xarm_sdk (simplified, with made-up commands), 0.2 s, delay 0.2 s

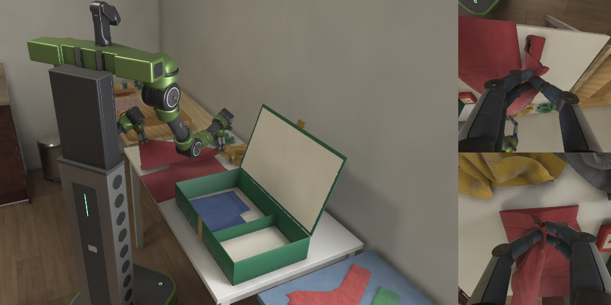R 661 -241 111, 1 0 -100, -63 -78 -1, 0, tips 0 4 141, 12 21 145, -12 21 145. L 392 86 200, 34 -5 -94, 60 78 18, 0, tips 0 3 145, 12 -11 147, -12 -11 146. Base. Camera -1250 -1034 1185, 83 31 -47, 38 -93 5
right.set_servo_cartesian([661.3, -241.3, 111.0, -179.7, -0.4, -39.2])
right.set_gripper_position(1)
right.move_thumb(0.0, 3.7, 141.2)
right.move_index(11.5, 20.8, 145.2)
right.move_middle(-11.5, 20.9, 145.2)
left.set_servo_cartesian([392.1, 86.2, 200.0, 169.4, 17.0, 139.2])
left.set_gripper_position(0)
left.move_thumb(0.0, 2.8, 145.1)
left.move_index(11.5, -10.6, 146.7)
left.move_middle(-11.5, -10.9, 146.5)
base.move(0.0, 0.0, 0.0)

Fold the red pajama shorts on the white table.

right.set_servo_cartesian([664.0, -237.7, 110.4, -180.0, -0.5, -39.2])
right.set_gripper_position(0)
right.move_thumb(0.0, 23.3, 127.4)
right.move_index(11.5, 0.4, 137.3)
right.move_middle(-11.5, 0.2, 137.3)
left.set_servo_cartesian([394.5, 90.6, 198.7, 169.7, 17.1, 139.3])
left.move_thumb(0.0, -25.8, 124.8)
left.move_index(11.5, 14.4, 134.5)
left.move_middle(-11.5, 13.0, 134.5)
base.move(0.2, 0.0, 0.0)
